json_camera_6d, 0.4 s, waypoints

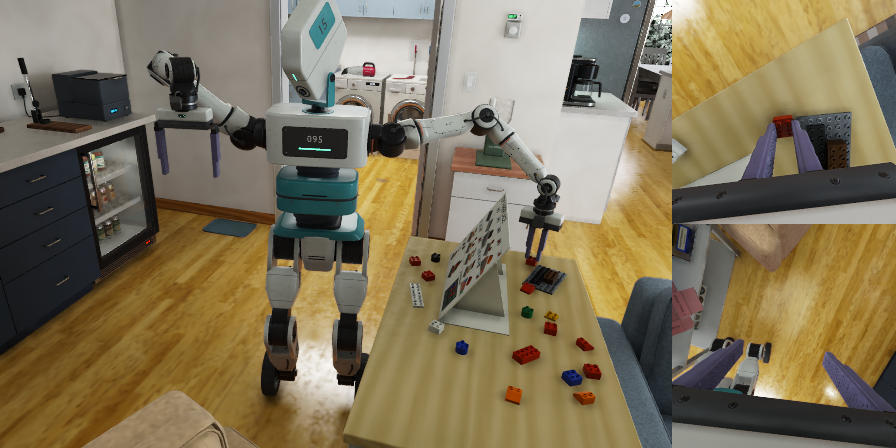R -389 -143 1302, -3 91 41, -100 -6 6, 128. L 681 110 1680, -3 91 41, 81 27 -53, 25. Base. Camera 812, 3 -91 -41
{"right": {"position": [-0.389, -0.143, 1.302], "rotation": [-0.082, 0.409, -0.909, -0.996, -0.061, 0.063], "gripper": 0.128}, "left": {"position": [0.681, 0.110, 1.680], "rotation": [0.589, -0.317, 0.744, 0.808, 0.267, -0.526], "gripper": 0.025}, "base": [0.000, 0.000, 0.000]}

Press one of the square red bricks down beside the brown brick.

{"right": {"position": [-0.389, -0.143, 1.303], "rotation": [-0.082, 0.409, -0.909, -0.996, -0.060, 0.063], "gripper": 0.128}, "left": {"position": [0.716, 0.094, 1.623], "rotation": [0.595, -0.311, 0.741, 0.803, 0.268, -0.532], "gripper": 0.000}, "base": [0.000, 0.000, 0.000]}
